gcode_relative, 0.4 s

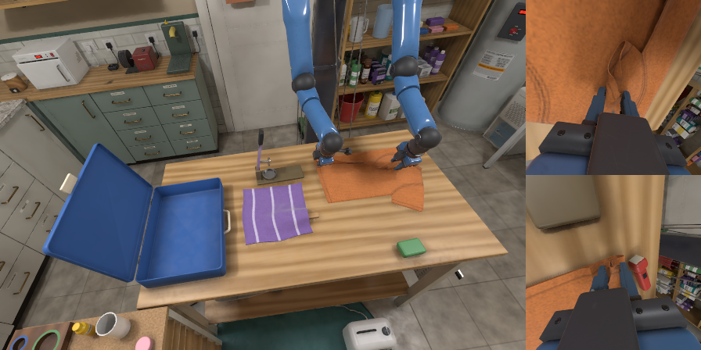R 419 -164 27, -47 1 -88, -88 0 47, 24. L 511 151 27, -34 0 -94, -94 0 34, 30. Base. Camera 1157 -458 837, -66 2 -75, 13 99 -8

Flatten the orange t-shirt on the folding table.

T1 G91 G1 X5.0 Y-0.1 Z-1.5 A-0.2 B-10.4 C0.4 S24.4
T2 G91 G1 X6.9 Y-0.3 Z-2.1 A0.1 B-8.0 C0.0 S30.3
